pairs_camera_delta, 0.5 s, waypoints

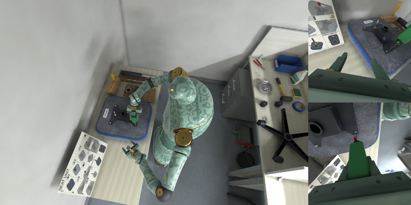R -162 134 1368, -11 80 60, 99 16 -3, 42. L -203 337 1319, -54 -22 81, 75 -56 34, 72. Base. Camera 1517, 4 -47 -88

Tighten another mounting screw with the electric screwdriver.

R: position x=+1 y=-2 z=-7 rotation rx=+0.3 ry=-2.4 rz=-4.8 grip=-9 | L: position x=-1 y=+0 z=+0 | base forward=+0 left=+0 turn_left=+0.0
